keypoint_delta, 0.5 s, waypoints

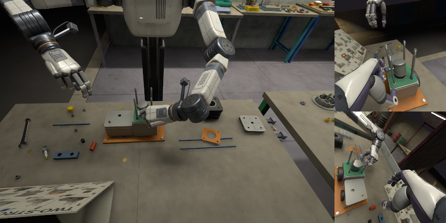R -276 353 427, 13 98 -11, 75 -17 -64, 52, tips 15 13 125, 24 80 126, 6 80 125, -10 40 66, -21 40 60. L -39 492 440, -21 85 48, 98 15 16, 35, tips 15 -12 111, 15 -81 112, 7 -44 74, -10 -40 66, -21 -39 59. Base. Camera 626, 3 72 69, 100 -5 0

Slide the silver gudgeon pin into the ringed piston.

R500500500t500500500i500500500m500500500r500500500l499500499 L499501515504500501495498500t500501500i500500500m500500500r500500500l500500500 B500500500
